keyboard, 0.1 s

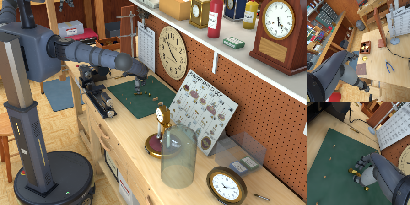R -95 1072 1812, 0 100 0, -16 0 99, 25, tips 15 27 124, 24 67 126, 6 67 125, -10 40 66, -21 39 60. L -582 655 2196, 0 100 0, -48 0 -88, 96, tips 15 12 123, 21 -106 124, 4 -106 125, -13 -107 122, -28 -104 102. Base. Camera 1111, 0 54 84, 100 0 0

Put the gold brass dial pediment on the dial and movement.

R> d1 f5 x1
